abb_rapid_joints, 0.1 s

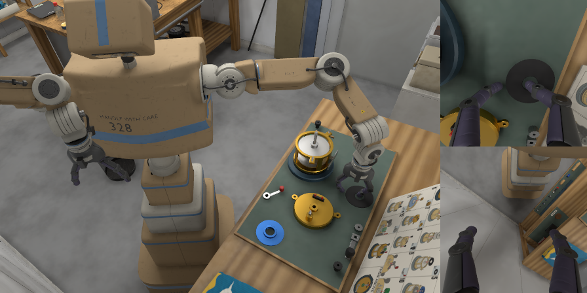R joints 134 13 -95 122 -70 38 114, 265 -101 286, 0 0 -100, 0 100 0, 126, tips 0 -74 146, 0 74 147. L joints 26 95 -58 77 -59 12 -38, 190 675 28, 0 0 -100, 41 91 0, 40, tips 0 29 146, 0 -28 146. Torso joints 486. Base. Camera 824 284 999, -68 -5 -74, 2 100 -8
T_ROB_R: MoveAbsJ [134.2,12.8,-94.9,121.6,-69.7,37.6,113.9], vmax, fine, tool0;
T_ROB_R: g_MoveTo 126.1;
T_ROB_R: Set_thumb [0.0,-74.4,146.1];
T_ROB_R: Set_index [0.0,73.6,146.7];
T_ROB_L: MoveAbsJ [26.2,95.4,-57.6,77.1,-58.9,11.6,-37.7], vmax, fine, tool0;
T_ROB_L: g_MoveTo 39.6;
T_ROB_L: Set_thumb [0.0,28.5,146.0];
T_ROB_L: Set_index [0.0,-27.6,146.4];
Set_torso [485.8];
Set_base [0.0,0.0,0.0];

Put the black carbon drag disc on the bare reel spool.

T_ROB_R: MoveAbsJ [134.3,12.7,-95.0,121.4,-69.7,37.6,113.9], vmax, fine, tool0;
T_ROB_L: MoveAbsJ [26.1,95.1,-57.7,76.8,-58.7,11.5,-37.8], vmax, fine, tool0;
T_ROB_L: g_MoveTo 16.9;
T_ROB_L: Set_thumb [0.0,16.1,146.0];
T_ROB_L: Set_index [0.0,-15.7,146.4];
